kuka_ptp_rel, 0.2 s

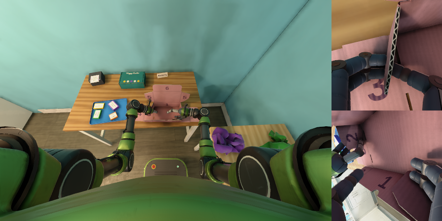R joints 6 -1 86 88 -84 85, 493 -53 63, 15 73 -67, -14 -66 -74, 76, tips 0 -48 146, 12 46 147, -12 46 147. L joints 0 4 87 47 -84 58, 568 118 8, 45 -16 -88, -34 -94 0, 0, tips 0 7 128, 12 -7 129, -12 -8 129. Torso joints 640. Base. Head 0 61. Camera 96 -1 848, 49 0 -87, 0 -100 0

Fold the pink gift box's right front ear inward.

R: PTP_REL {A1 1.24, A2 0.99, A3 -0.85, A4 -0.16, A5 -1.50, A6 0.08}
R: GRIP(75.5)
